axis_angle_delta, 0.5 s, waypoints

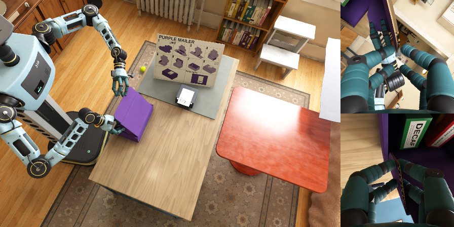R 506 -111 923, 61 14 -78, 7 97 23, 0, tips 18 -8 128, 19 5 128, -19 7 129, -19 -5 128. L 485 33 1046, 22 -92 -31, 61 -12 78, 8, tips 19 13 130, 19 -11 130, -19 -12 130, -19 12 130. Base. Camera 786 -531 2094, -2 43 -90, 99 15 5

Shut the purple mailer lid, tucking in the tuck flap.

right position: 0.0 0.0 0.0; rotation: 0.83 -0.56 0.02 0.3; gripper: 0.1; thumb: 0.0 1.7 -0.8; index: 0.0 -3.0 -2.4; middle: 0.0 -3.5 -3.0; ring: 0.0 2.8 -2.0
left position: 0.9 -0.3 -1.6; rotation: -0.21 -0.98 0.01 10.5; gripper: 0.0; thumb: 0.0 -0.7 0.1; index: 0.0 0.4 0.1; middle: 0.0 0.5 0.1; ring: 0.0 -0.6 0.1
base: 0.0 0.0 0.0
